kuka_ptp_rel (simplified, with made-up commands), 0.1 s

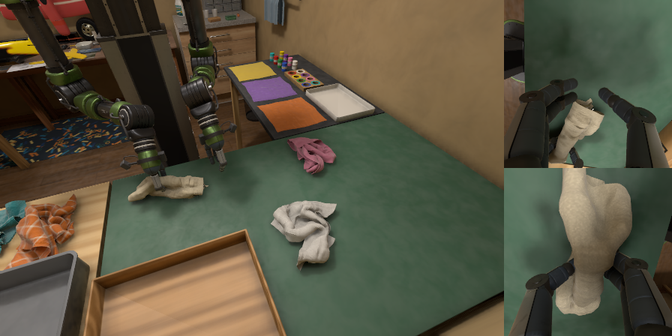R joints -38 -9 107 -26 -66 -137, 405 -21 31, 1 0 -100, -100 0 -1, 11, tips 0 -14 143, 12 15 147, -12 12 147. L joints -13 -17 121 -17 -68 -154, 412 178 73, 0 0 -100, 98 21 0, 30, tips 0 24 146, 12 -23 146, -12 -23 147. Torso joints 658. Base. Camera 993 123 600, -69 21 -70, 32 95 -4

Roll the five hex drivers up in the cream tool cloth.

R: PTP_REL {A1 -0.06, A2 0.20, A3 0.30, A4 0.06, A5 -0.47, A6 -0.18}
R: GRIP(45.0)
R: SET_thumb({thumb_x 0.0, thumb_y -15.1, thumb_z 0.1})
R: SET_index({index_x 0.0, index_y 15.2, index_z 0.2})
R: SET_middle({middle_x 0.0, middle_y 16.2, middle_z 0.2})
L: GRIP(30.3)
